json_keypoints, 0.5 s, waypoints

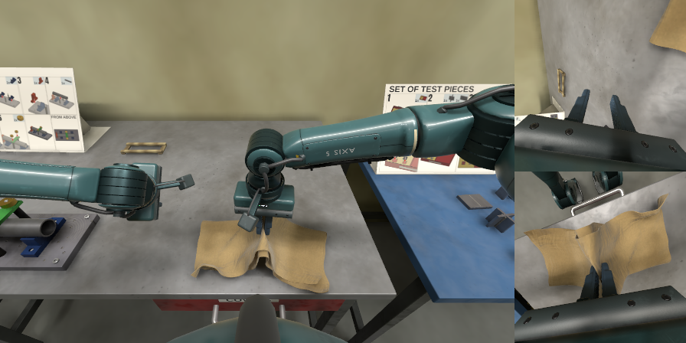R 402 -13 910, 0 0 -100, 11 99 0, 7. L 483 243 933, 63 19 -75, -77 1 -64, 38. Base. Head 0 41. Camera 113 0 1333, 75 0 -66, 0 -100 0
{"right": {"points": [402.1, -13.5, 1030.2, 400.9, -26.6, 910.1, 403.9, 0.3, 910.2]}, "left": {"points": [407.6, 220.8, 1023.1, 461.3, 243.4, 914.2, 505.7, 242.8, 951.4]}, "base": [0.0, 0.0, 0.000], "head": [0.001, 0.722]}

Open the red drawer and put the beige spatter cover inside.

{"right": {"points": [416.5, -12.1, 1125.6, 416.4, -25.6, 1005.7, 417.9, 0.2, 1005.6]}, "left": {"points": [407.5, 220.8, 1022.9, 461.2, 243.4, 914.0, 505.6, 242.8, 951.2]}, "base": [-0.2, 0.2, 0.000]}
